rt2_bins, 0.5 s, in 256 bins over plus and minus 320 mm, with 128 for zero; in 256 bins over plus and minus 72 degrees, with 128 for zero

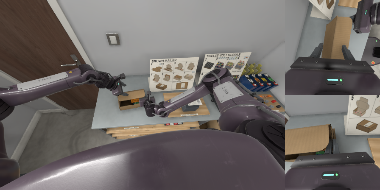R 506 -115 124, 83 -1 -56, -3 -100 -2, 2. L 523 22 230, 22 -47 -85, -97 -7 -21, 65. Base. Head -12 58. Camera 122 -14 779, 52 -11 -85, -21 -98 0

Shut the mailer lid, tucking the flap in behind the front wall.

0 128 128 128 128 128 128 255 130 121 123 129 127 122 105 128 128 128 128 128
